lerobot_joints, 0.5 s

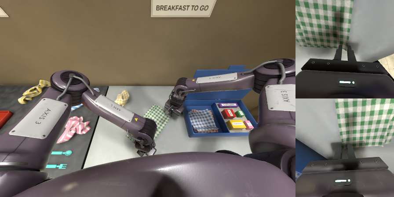R joints 92 45 -124 103 -57 -6 13, 427 -222 22, 0 1 -100, 72 69 0, 16. L joints 85 -1 -122 117 -63 -18 159, 223 -11 22, 0 0 -100, -72 -69 0, 16. Torso joints 766. Base. Head -8 54. Camera 128 -12 668, 58 -8 -81, -14 -99 0
{"right_j1.pos": 91.7, "right_j2.pos": 44.8, "right_j3.pos": -124.4, "right_j4.pos": 103.4, "right_j5.pos": -57.0, "right_j6.pos": -6.1, "right_j7.pos": 12.8, "right_grip.pos": 15, "left_j1.pos": 85.2, "left_j2.pos": -1.2, "left_j3.pos": -121.7, "left_j4.pos": 116.9, "left_j5.pos": -63.2, "left_j6.pos": -18.4, "left_j7.pos": 159.0, "left_grip.pos": 15, "t1.pos": 766.3, "forward.pos": 0.0, "left.pos": 0.0, "turn_left.pos": 0.0, "pan.pos": -8.0, "tilt.pos": 53.9}

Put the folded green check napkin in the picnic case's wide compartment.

{"right_j1.pos": 91.0, "right_j2.pos": 49.3, "right_j3.pos": -122.7, "right_j4.pos": 106.8, "right_j5.pos": -59.2, "right_j6.pos": -8.3, "right_j7.pos": 10.9, "right_grip.pos": 15, "left_j1.pos": 84.3, "left_j2.pos": -4.5, "left_j3.pos": -120.2, "left_j4.pos": 116.5, "left_j5.pos": -65.3, "left_j6.pos": -18.2, "left_j7.pos": 162.3, "left_grip.pos": 15, "t1.pos": 767.5, "forward.pos": 0.0, "left.pos": 0.0, "turn_left.pos": 0.0, "pan.pos": -8.0, "tilt.pos": 53.9}
